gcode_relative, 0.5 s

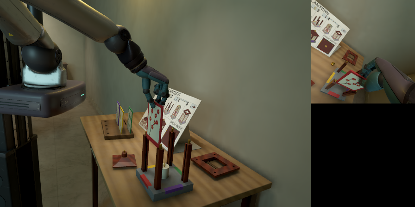R 451 -8 1116, 10 2 -100, 88 47 9, 0, tips 14 39 124, 24 53 125, 6 54 125, -10 43 56, -22 42 51. Base. Camera 507 -671 1294, -8 96 -26, 99 10 7

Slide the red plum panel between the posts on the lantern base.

G91 G1 X0.1 Y-0.1 Z-70.4
M100 (middle) -0.6 -1.3 -0.9
